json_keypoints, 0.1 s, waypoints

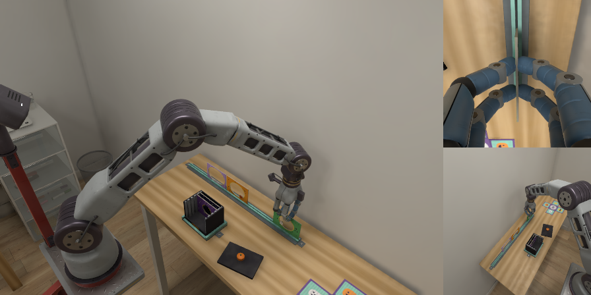R 862 -324 912, -1 1 -100, 100 0 -1, 0, tips 18 -6 146, 18 6 146, -18 6 146, -18 -7 146. Camera 160 -731 1767, 56 59 -58, 72 -70 -1
{"arm": {"points": [863.3, -324.6, 1032.4, 852.3, -324.0, 912.5, 872.3, -323.9, 912.3], "thumb": [18.4, -6.5, 146.0], "index": [18.4, 6.3, 145.8], "middle": [-18.4, 6.0, 146.0], "ring": [-18.4, -6.8, 145.6]}}

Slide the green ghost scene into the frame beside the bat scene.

{"arm": {"points": [853.7, -319.6, 1071.8, 842.9, -319.6, 951.9, 862.9, -319.6, 951.8], "thumb": [18.4, 13.1, 135.2], "index": [18.4, -19.5, 130.0], "middle": [-18.4, -20.8, 130.2], "ring": [-18.4, 19.8, 129.8]}}
